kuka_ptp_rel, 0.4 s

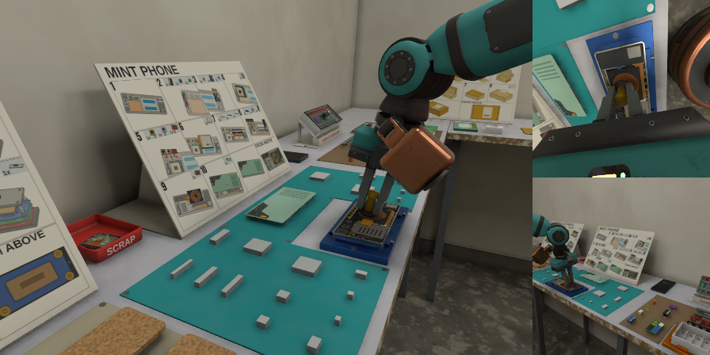R joints 23 -12 125 6 56 -116, 516 -176 38, 21 0 -98, -98 1 -21, 18. Camera 406 419 275, 44 -84 -31, -89 -46 0

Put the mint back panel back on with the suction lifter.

PTP_REL {A1 -2.05, A2 2.91, A3 -5.63, A4 -1.74, A5 4.70, A6 3.19}
GRIP(9.1)
